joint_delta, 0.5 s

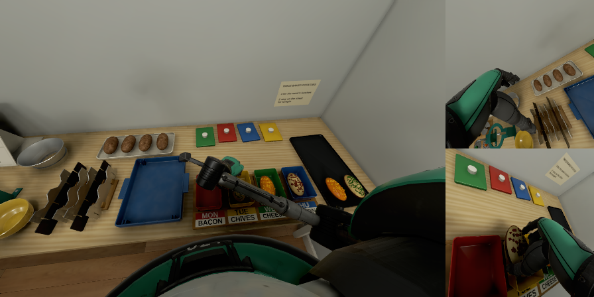R joints 14 20 -53 120 -15 -115 87, 347 -87 105, -1 -1 -100, 75 -67 0, 47, tips 15 4 124, 15 87 125, 7 45 62, -10 43 56, -22 42 51. L joints 64 73 -23 103 76 -98 20, 446 399 484, -1 0 -100, -100 0 1, 96, tips 15 12 123, 21 -106 124, 4 -106 125, -13 -107 122, -28 -104 102. Torso joints 404. Base. Head -12 50. Camera 81 -16 609, 62 -13 -77, -21 -98 0

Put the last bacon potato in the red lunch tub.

R430339498418336512452485t501518500i501483499m500499501r500500500l500500500 L499500500501500501501500 B500500500
